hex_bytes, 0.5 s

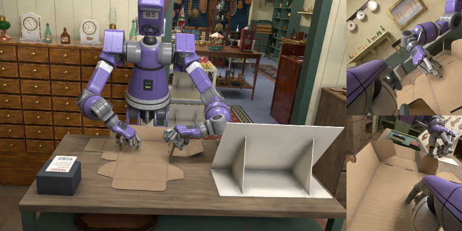R -158 618 1293, 7 96 26, 96 0 -26, 43, tips 16 7 119, 15 86 120, 6 43 74, -10 40 66. L 27 563 1202, -54 84 -8, 83 55 10, 18, tips 17 -26 103, 16 -74 108, 6 -44 75, -10 -40 66. Base. Camera 630, 2 33 94, 100 -7 0

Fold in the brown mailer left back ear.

8008008008008008009458008008008008008008008008008008008008386B399A3C080C810BA07E6825813800800800800800800800800800800800800
